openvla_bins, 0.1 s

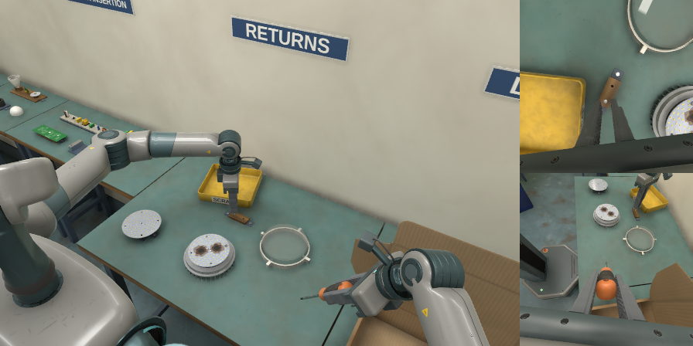R 159 247 796, -38 37 85, 74 -43 52, 32. L -89 115 1311, 1 77 63, 2 63 -77, 19. Base. Camera 968, -1 -78 -63

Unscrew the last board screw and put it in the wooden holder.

128 128 128 128 128 128 0 127 130 120 129 156 150 37 128 128 128
